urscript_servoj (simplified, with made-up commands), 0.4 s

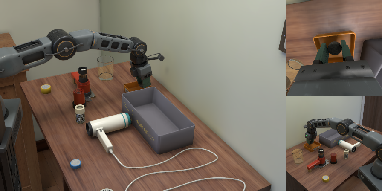R joints 65 73 36 0 57 0, 347 -620 57, 10 -21 -97, -91 -42 0, 37. Torso joints 522. Base. Camera -1198 -422 919, 85 -11 -51, -11 -99 3
servoj([1.1368, 1.2736, 0.6337, 0.0003, 0.9979, 0.0017])
rq_move(154)
set_torso([0.522])
set_base([0.000, 0.000, 0.0000])

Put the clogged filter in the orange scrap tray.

servoj([1.1367, 1.2783, 0.6339, 0.0004, 0.9902, 0.0004])
rq_move(158)
set_base([0.000, 0.000, 0.0001])
